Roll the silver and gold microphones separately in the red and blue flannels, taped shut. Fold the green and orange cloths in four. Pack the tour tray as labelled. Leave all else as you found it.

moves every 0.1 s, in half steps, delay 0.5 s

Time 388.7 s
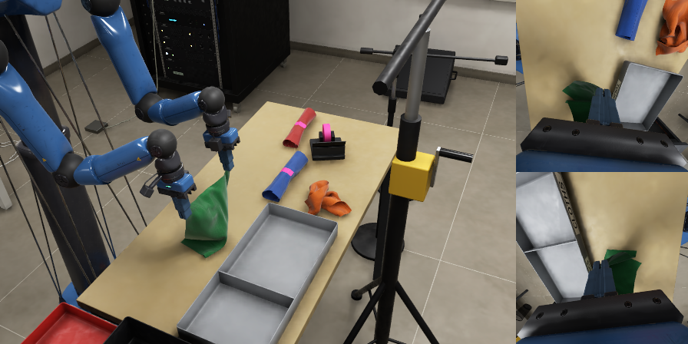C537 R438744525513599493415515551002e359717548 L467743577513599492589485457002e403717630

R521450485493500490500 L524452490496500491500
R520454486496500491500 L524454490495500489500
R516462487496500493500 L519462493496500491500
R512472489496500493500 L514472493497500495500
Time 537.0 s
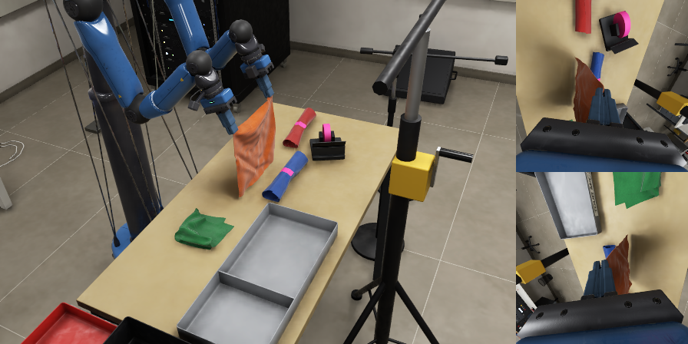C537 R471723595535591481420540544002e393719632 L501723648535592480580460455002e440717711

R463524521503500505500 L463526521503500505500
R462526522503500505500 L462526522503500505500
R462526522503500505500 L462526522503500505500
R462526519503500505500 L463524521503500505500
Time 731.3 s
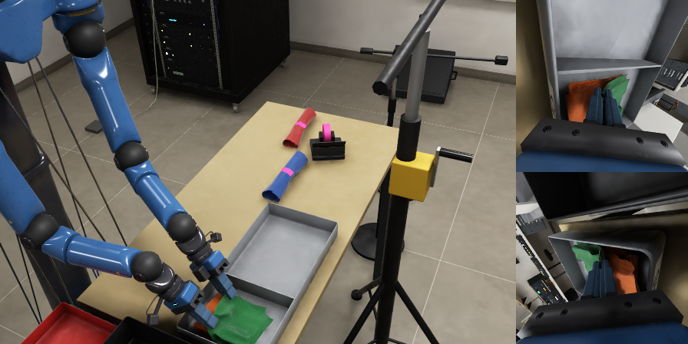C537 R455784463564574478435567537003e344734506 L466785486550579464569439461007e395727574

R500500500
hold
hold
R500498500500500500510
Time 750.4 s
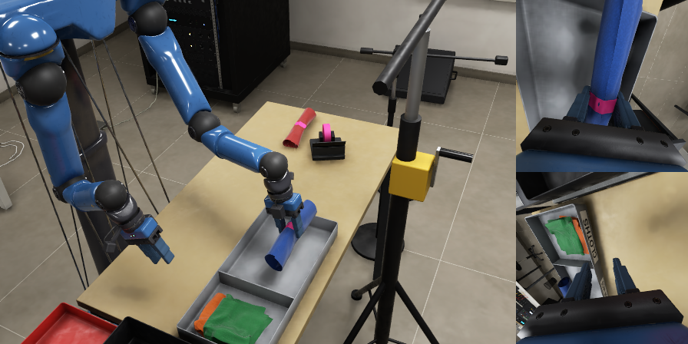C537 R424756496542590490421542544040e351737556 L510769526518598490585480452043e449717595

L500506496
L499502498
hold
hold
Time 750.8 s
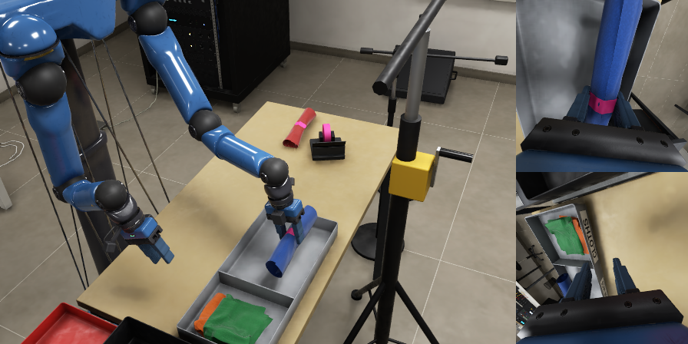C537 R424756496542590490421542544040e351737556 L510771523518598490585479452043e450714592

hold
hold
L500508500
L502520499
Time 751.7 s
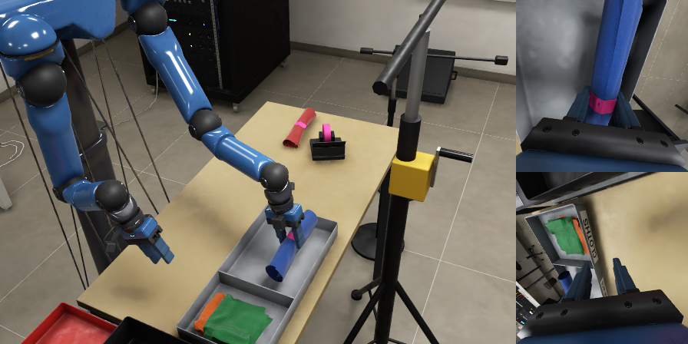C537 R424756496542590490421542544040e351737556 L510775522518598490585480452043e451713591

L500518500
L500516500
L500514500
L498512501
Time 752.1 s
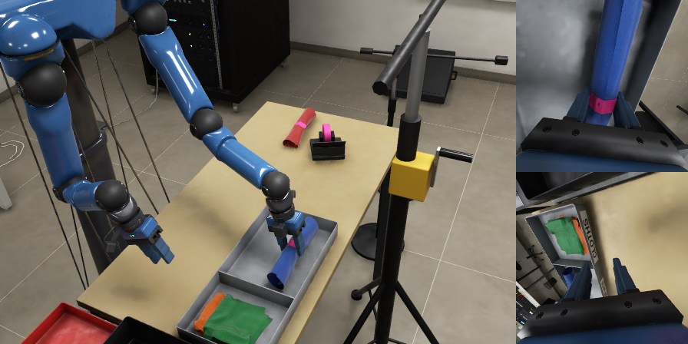C537 R424756496542590490421542544040e351737556 L511782521518598490585480452043e452712590

L500510500
L499506498
L499502498
L498502501
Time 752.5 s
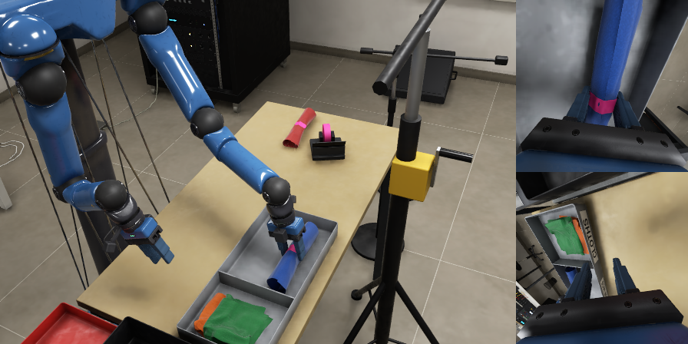C537 R424756496542590490421542544040e351737556 L511787521518598490585479452043e452711589

hold
hold
L498502501500500500510
L498502501500500500503
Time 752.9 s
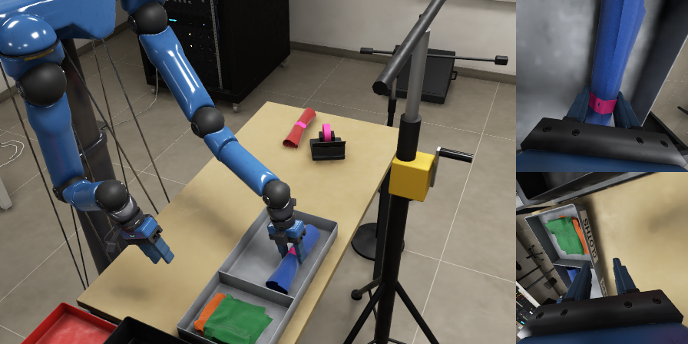C537 R424756496542590490421542544040e351737556 L511789521518598490585479452043e453709588

L498502501501500502509
hold
hold
hold
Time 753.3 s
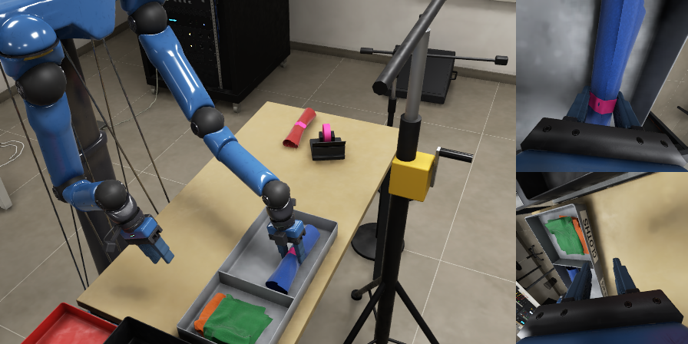C537 R424756496542590490421542544040e351737556 L511789521518598489585479452043e453710588

L500500500500500500508
hold
L500498500500500500508
hold
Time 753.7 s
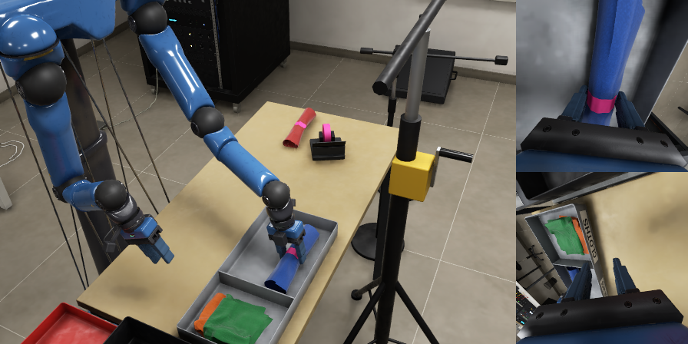C537 R424756496542590490421542544040e351737556 L511789521518598490585480452052e453709588

hold
hold
hold
hold
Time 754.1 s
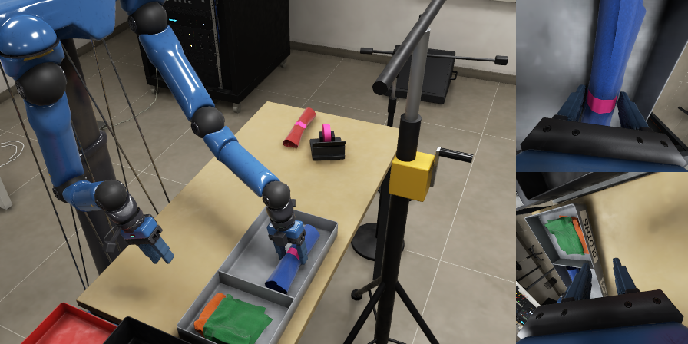C537 R424756496542590490421542544040e351737556 L511789521518598490585480452066e453709588

L498490501
L497478504
L496468504
L493462504
L491460504
L490460507
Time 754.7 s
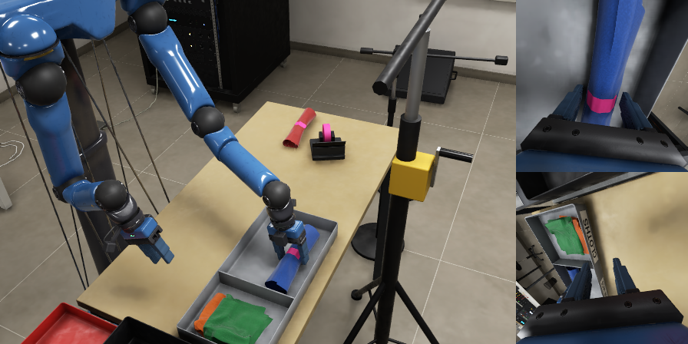C537 R424756496542590490421542544040e351737556 L511789521518598490585480452068e453709588

L491460513
L492458520
L495460530
L496460540500500500503
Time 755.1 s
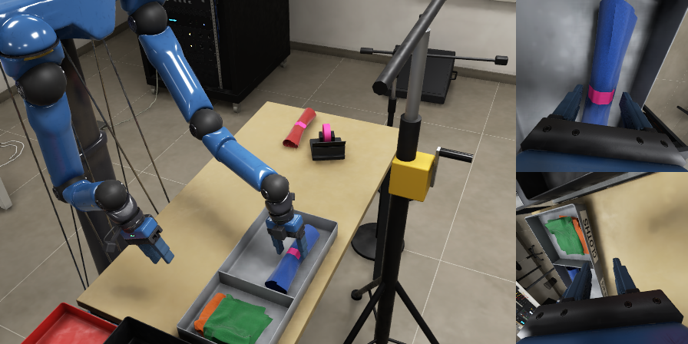C537 R424756496542590490421542544040e351737556 L510783522518598490585480452068e451713590

L495466547
L494474550
L497484551
L497490553
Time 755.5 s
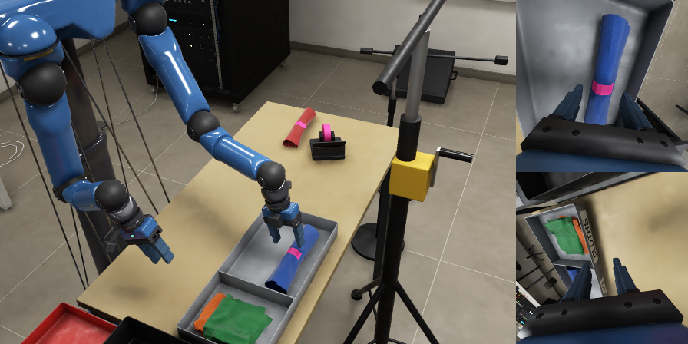C537 R424756496542590490421542544040e351737556 L508774525518598490585479452068e448717594

L498492559
L499492565
L499492570
L499494574503500501500
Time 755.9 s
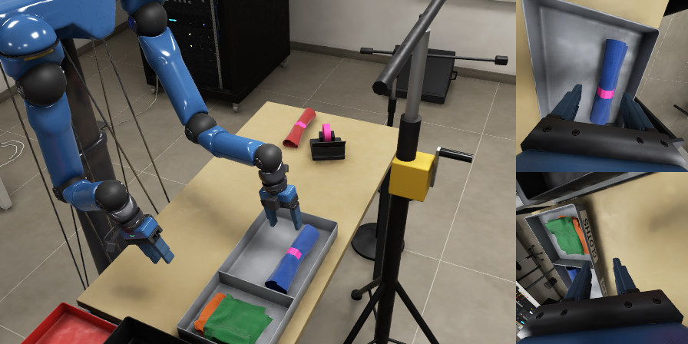C537 R424756496542590490421542544040e351737556 L507766535518598489585479452071e445722601

L499494579
L500494580501500502503
L504496583
L505496585
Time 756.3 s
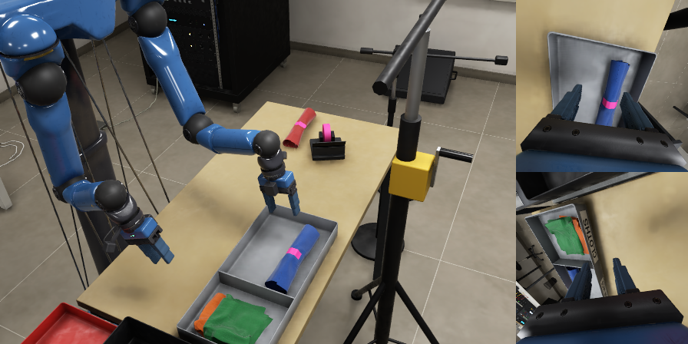C537 R424756496542590490421542544040e351737556 L507764548518598489585479452071e442727609

L504496588
L505496589503500501500
L505496589
L506496589
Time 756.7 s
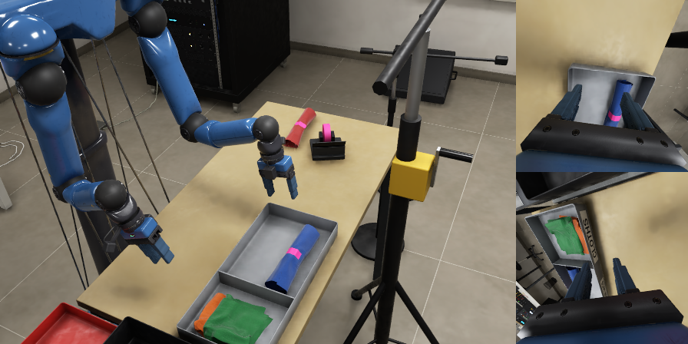C537 R424756496542590490421542544040e351737556 L506762565517598490585480452071e438732619

L506498589501500502500
L508498583
L504498552
hold
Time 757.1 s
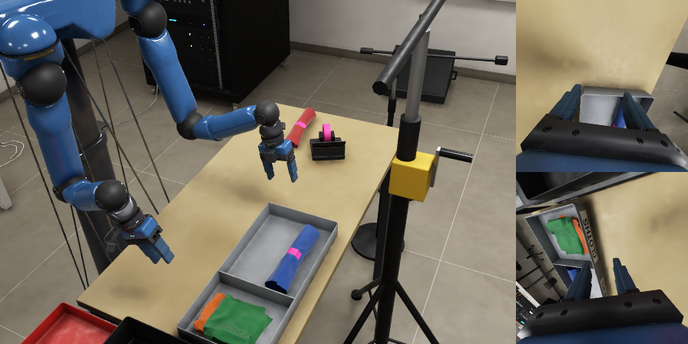C537 R424756496542590490421542544040e351737556 L508762585517598490585481452074e434735628

L500500500
hold
hold
hold
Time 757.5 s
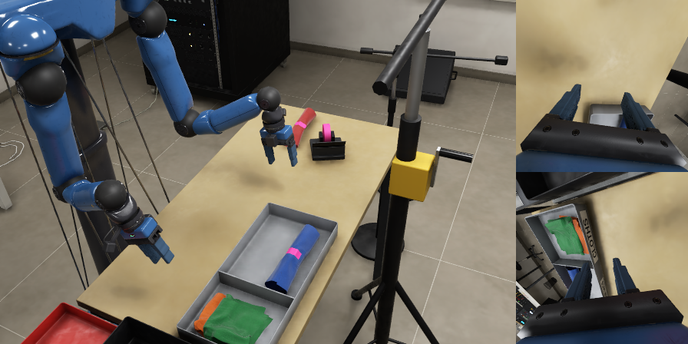C537 R424756496542590490421542544040e351737556 L509761604516598490585482452074e431736634

L505498538
L508498574501500502503
L509500585
L510500582
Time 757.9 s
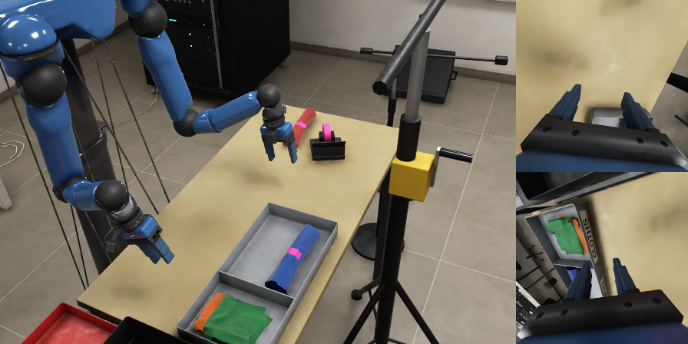C537 R424756496542590490421542544040e351737556 L509761606516598491586482451074e431736634

L509500580
L511500580503498501500
L513500583
L514502585501498502500
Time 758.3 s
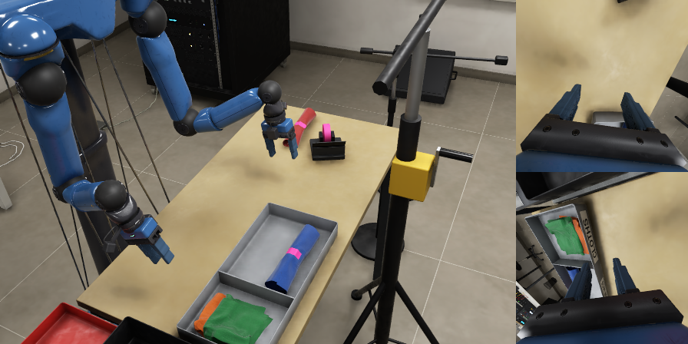C537 R424756496542590490421542544040e351737556 L510761614515598491586482451074e430736636

L514502587
L514502587501496502500
L514504587
L515504584503496501500
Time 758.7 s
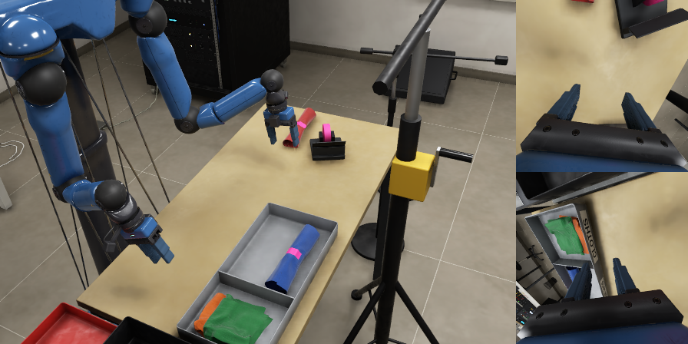C537 R424756496542590490421542544040e351737556 L513761632515599491586483452077e431736640

L515504580503496501500
L515506575501496502500
L516506572
L517506565501498502500
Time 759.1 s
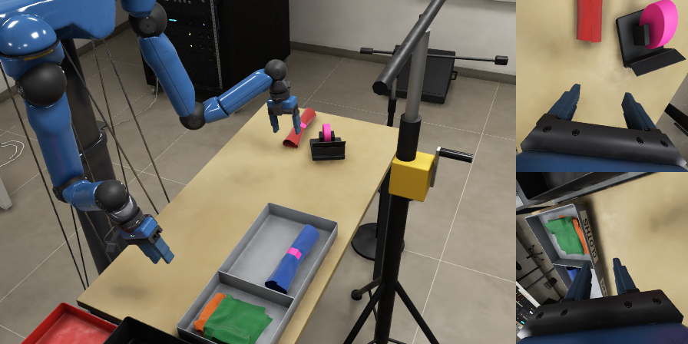C537 R424756496542590490421542544040e351737556 L516761652514599492587484453077e435735644

L516506559
L517508552502496499500
L516512546
L516516541
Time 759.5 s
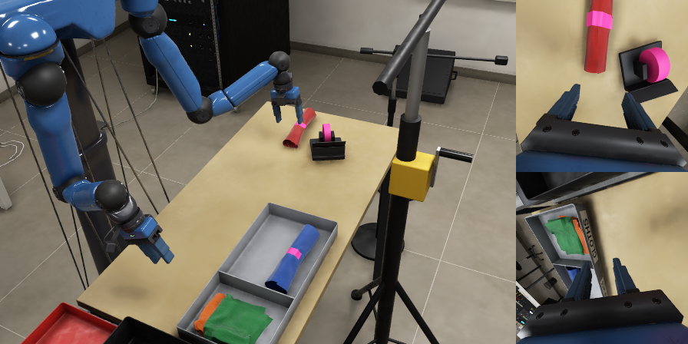C537 R424756496542590490421542544040e351737556 L519762668513599493588485455077e441733650

L518522540500498500500
L516530537
L514530533
L513528529
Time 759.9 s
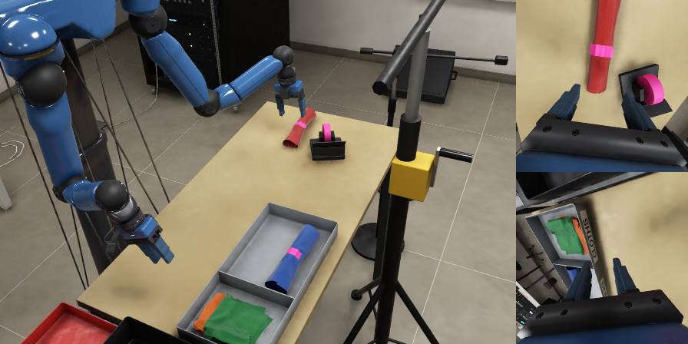C537 R424756496542590490421542544040e351737556 L523764683512599493589486457077e446730656

L509524522
L505520515
hold
L501500502
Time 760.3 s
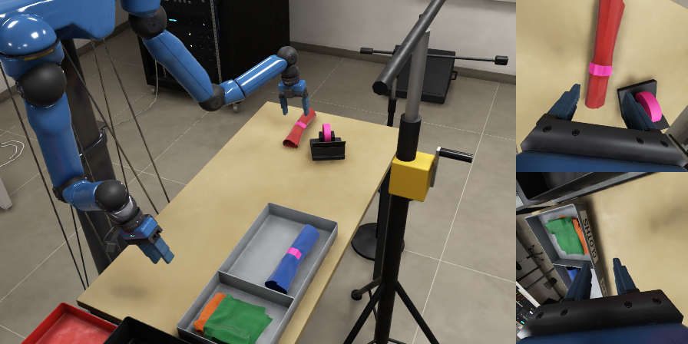C537 R424756496542590490421542544040e351737556 L527769691512599493590486459077e450727660

hold
hold
L502512499
L502522499500498500497
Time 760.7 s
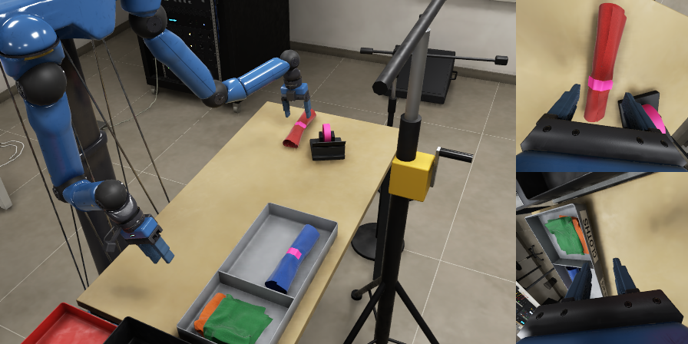C537 R424756496542590490421542544040e351737556 L529776697512599493590486459077e453726663

L502530499
L500532500500500500500
L501532502
L503528501
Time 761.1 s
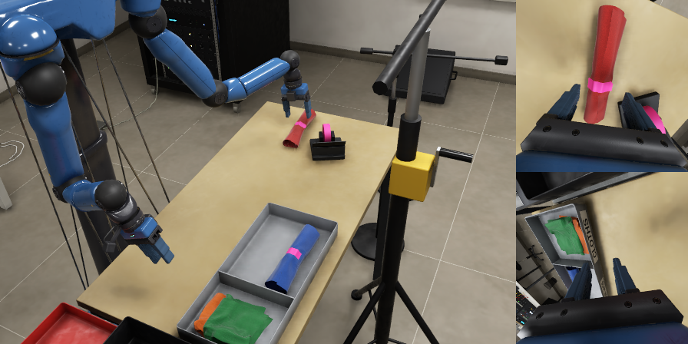C537 R424756496542590490421542544040e351737556 L529776698512599493590486459077e453726663

L502522499
L501520497
L501518497
L502514499
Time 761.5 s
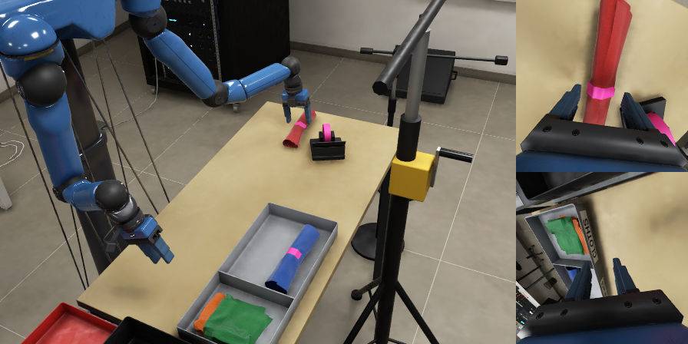C537 R424756496542590490421542544040e351737556 L530783698512599493590486459074e453726663

L500512500
L500508500
L500504500
hold
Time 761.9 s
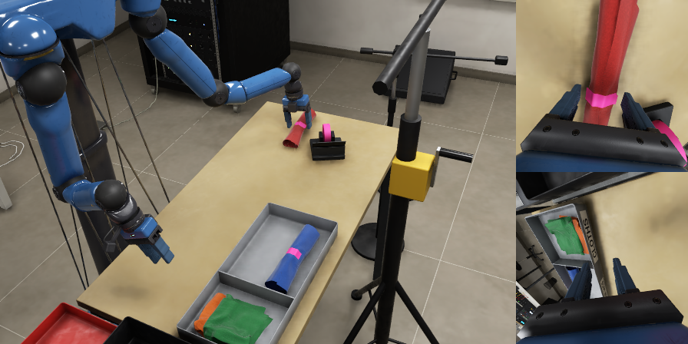C537 R424756496542590490421542544040e351737556 L530788697512599493590486459074e453725663

hold
L500498500500500500492
hold
L500500500
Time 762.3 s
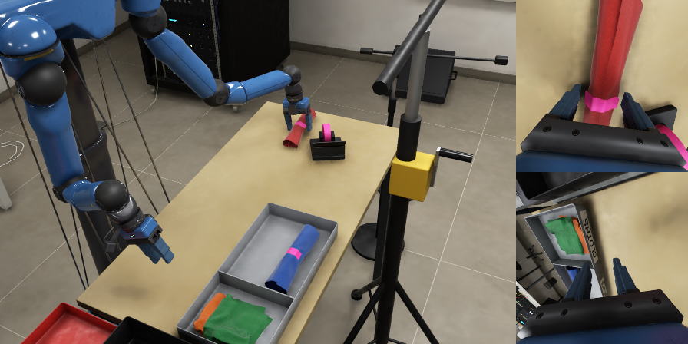C537 R424756496542590490421542544040e351737556 L530791697512599493590486459074e453725663

hold
hold
L500500500500500500493
hold
hold
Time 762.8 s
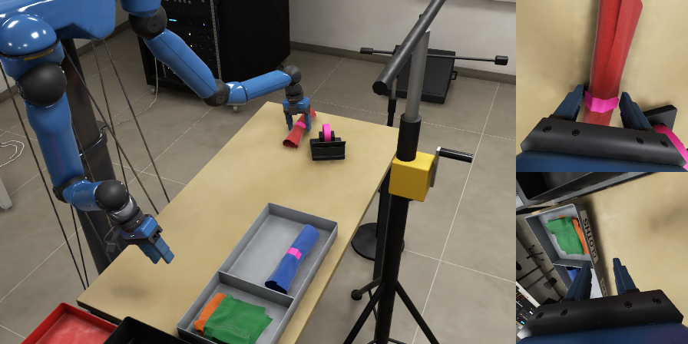C537 R424756496542590490421542544040e351737556 L530791697512599493590486459066e453725663

L500498500500500500493
hold
hold
hold
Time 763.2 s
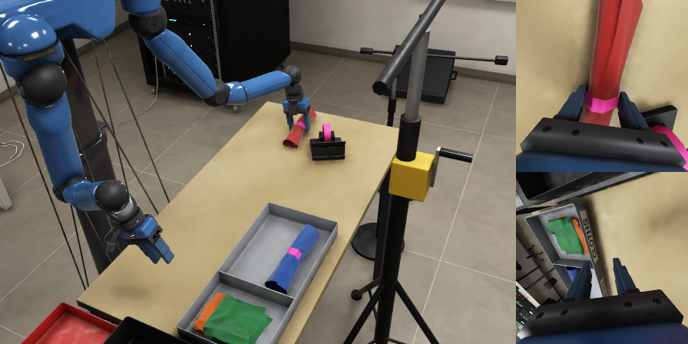C537 R424756496542590490421542544040e351737556 L530791697512599493590486459059e453725663

L500500500500500500494
hold
L500500500500500500460
L500500500500500500490
L500498500500500500490
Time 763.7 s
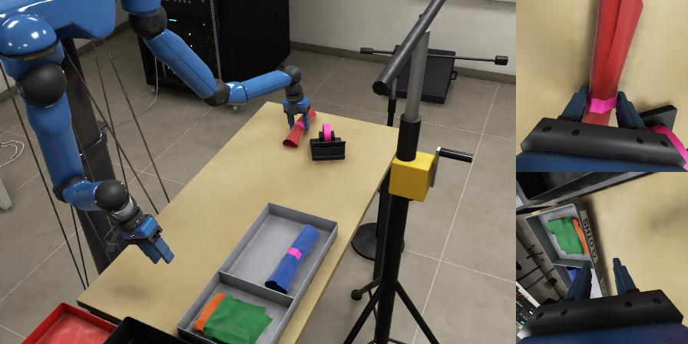C537 R424756496542590490421542544040e351737556 L531791697512599493590486459052e454725663

L500500500500500500490
L500500500500500500490
hold
hold
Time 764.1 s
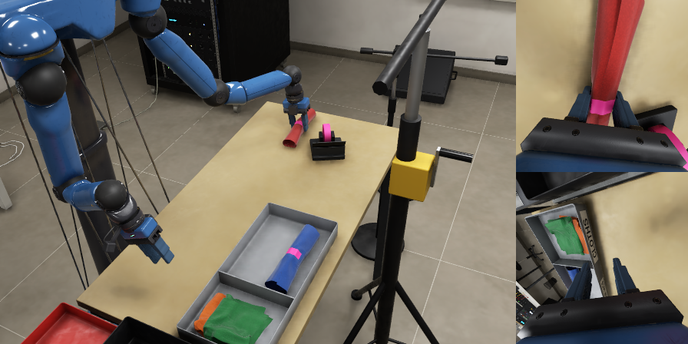C537 R424756496542590490421542544040e351737556 L530791697512599493590486459040e454725663

hold
hold
hold
L497496499
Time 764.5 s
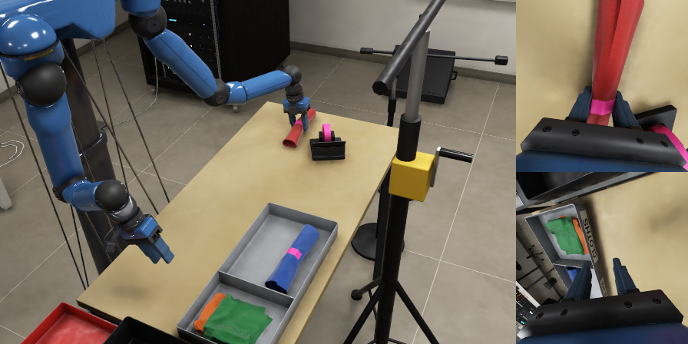C537 R424756496542590490421542544040e351737556 L531790697512599493590486459039e454725663

L497492499
L498488501
L498482501
L496480497
L494478496
L493476495
L492476493500502500500
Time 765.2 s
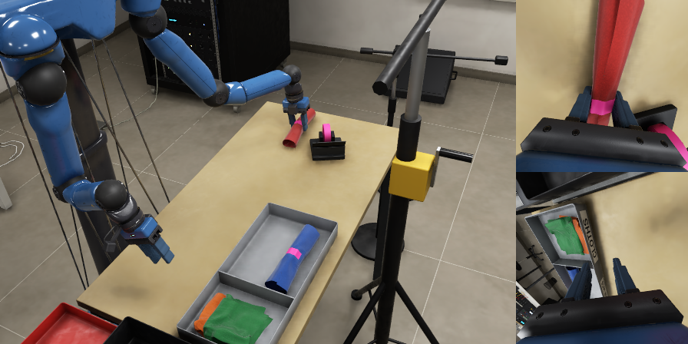C537 R424756496542590490421542544040e351737556 L530790697512599493590486459039e453725663

L492480493
L493484495
L496490497
hold
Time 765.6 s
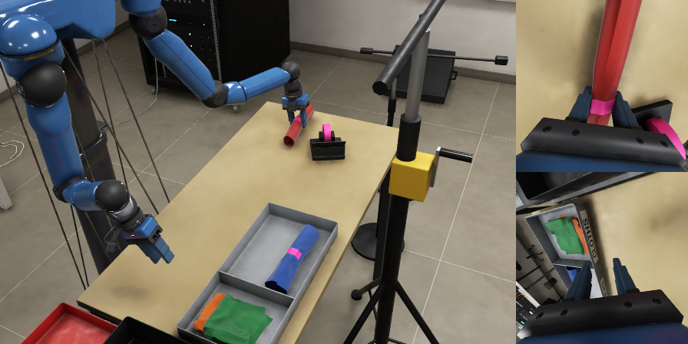C537 R424756496542590490421542544040e351737556 L529786697512599493590486459039e452726662

hold
L496486493
L489474483
L482468473
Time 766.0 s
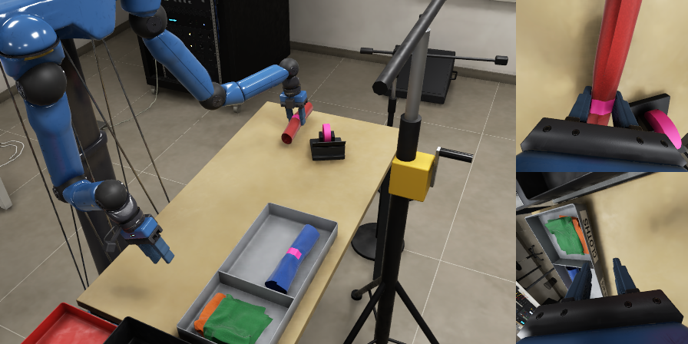C537 R424756496542590490421542544040e351737556 L528782695512599493590486458039e451727661

L478466469500502500500
L478468464
L478474460
L476482456
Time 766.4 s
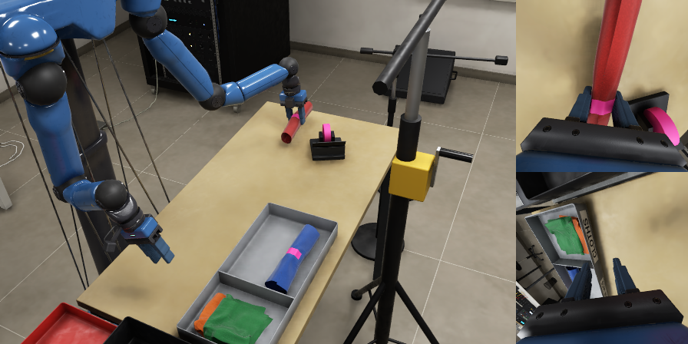C537 R424756496542590490421542544040e351737556 L527780694512599493590486458039e450727661

L473488451500502500500
L472490445
L471490438
L469492433
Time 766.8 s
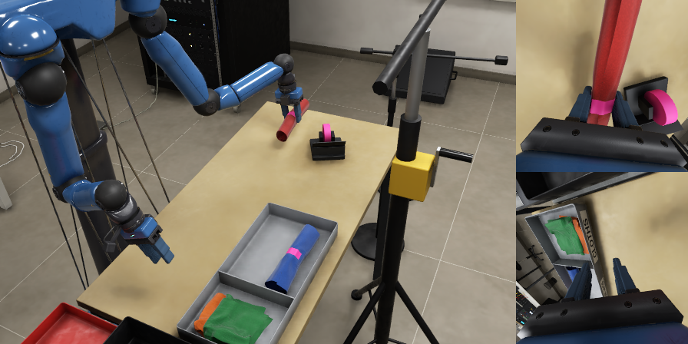C537 R424756496542590490421542544040e351737556 L522774687512599493590486458039e446730657

L467492429
L468492427500502500500
L468494422
L469494420
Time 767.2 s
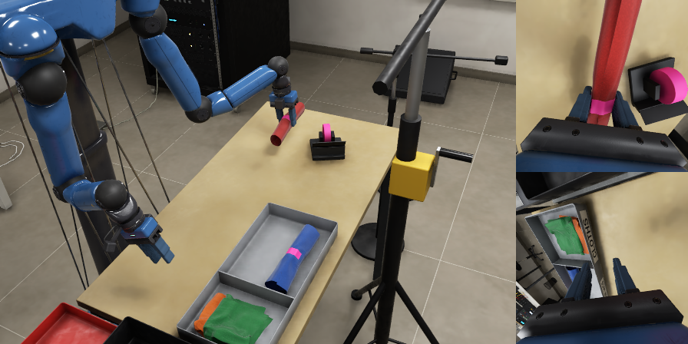C537 R424756496542590490421542544040e351737556 L517771675512599493589486457039e439734651

L469494420
L469494420
L469496421500502500500
L470496423
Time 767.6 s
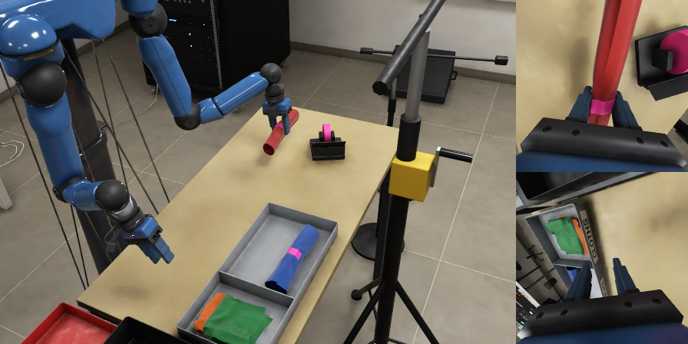C537 R424756496542590490421542544040e351737556 L509770659512599494589486456039e430736645

L473496424
L477498427
L479498428
L483498426497502499500
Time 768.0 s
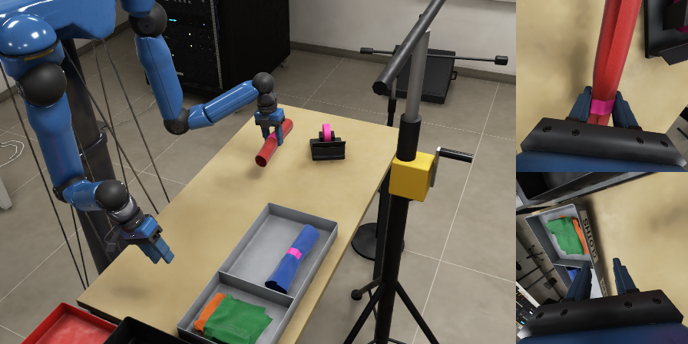C537 R424756496542590490421542544040e351737556 L503769643512599494589487456039e421738641

L487496430
L492496457
hold
hold
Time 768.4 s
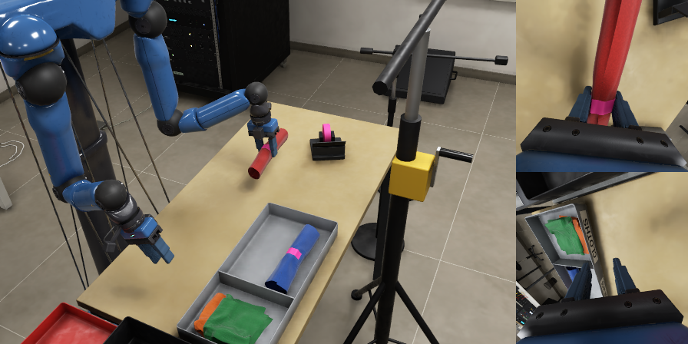C537 R424756496542590490421542544040e351737556 L497769624512599494588487455039e416738640

hold
hold
hold
hold
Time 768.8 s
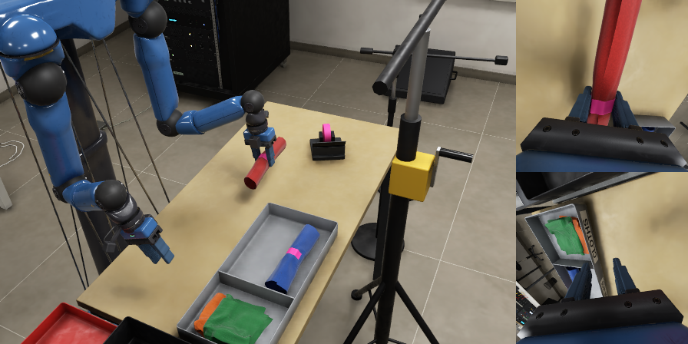C537 R424756496542590490421542544040e351737556 L494768613512599493588486455039e415738639

L496498466
L493498432
L491498420
L494498420
L494496422500502500500
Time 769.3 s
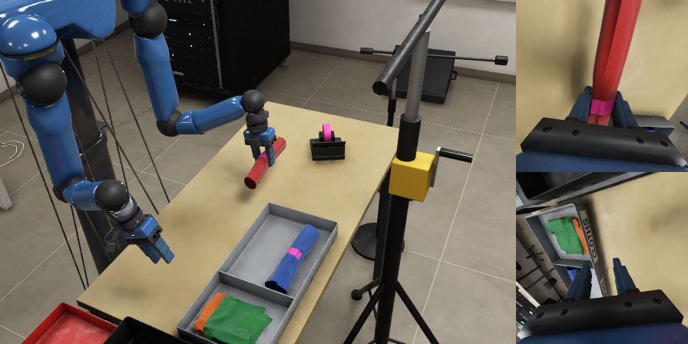C537 R424756496542590490421542544040e351737556 L494768613512599493588486455039e415738639

L496496421
L496498421
L497498423
L498496425
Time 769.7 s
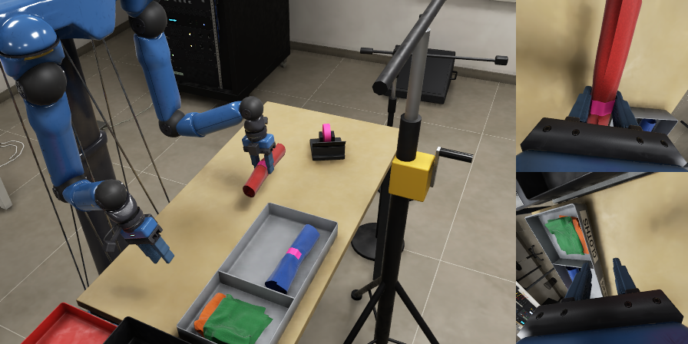C537 R424756496542590490421542544040e351737556 L493769601512599493588486455039e418738637

L498496425
L497498428
L496498430
L496498430
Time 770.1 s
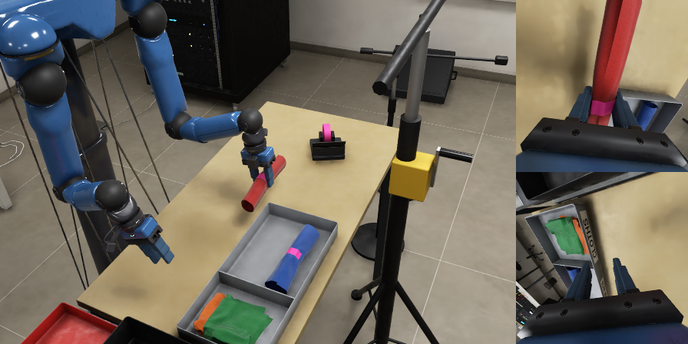C537 R424756496542590490421542544040e351737556 L492768585512599494588486454039e424737632

L497498428
L497498423
L497500423500502500500
L499500427
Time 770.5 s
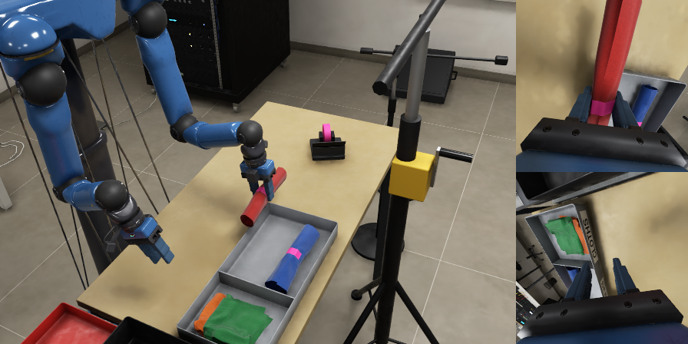C537 R424756496542590490421542544040e351737556 L492768566512599494588486454039e430735623

L499500436
L499502449
L497504463
L498504479
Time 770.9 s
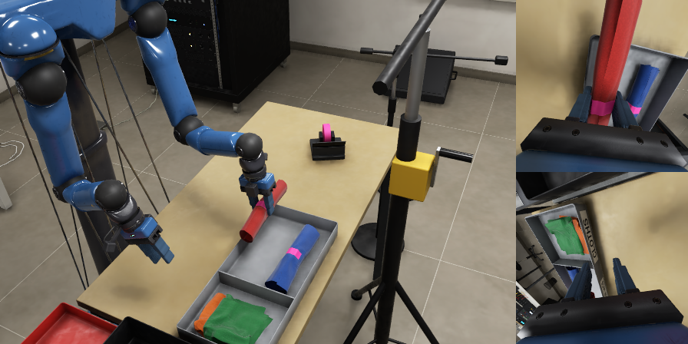C537 R424756496542590490421542544040e351737556 L491769552512599494588486454039e435731613

L498506487
L498510492
L497512495
L499510498
